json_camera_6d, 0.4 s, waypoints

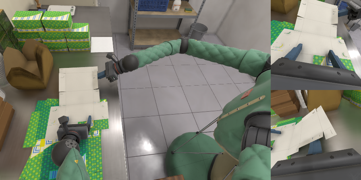R -215 -68 819, -91 34 22, -16 -79 59, 0. L -264 136 698, -14 -36 92, 99 -3 14, 90. Camera 677, 10 -61 -79
{"right": {"position": [-0.215, -0.068, 0.819], "rotation": [-0.374, -0.506, -0.777, -0.156, -0.792, 0.591], "gripper": 0.000}, "left": {"position": [-0.264, 0.136, 0.698], "rotation": [0.026, -0.931, -0.365, 0.989, -0.029, 0.144], "gripper": 0.090}}

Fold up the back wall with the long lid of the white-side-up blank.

{"right": {"position": [-0.205, -0.069, 0.729], "rotation": [-0.367, -0.471, -0.802, -0.244, -0.783, 0.572], "gripper": 0.000}, "left": {"position": [-0.264, 0.139, 0.701], "rotation": [0.023, -0.934, -0.356, 0.989, -0.030, 0.143], "gripper": 0.090}}
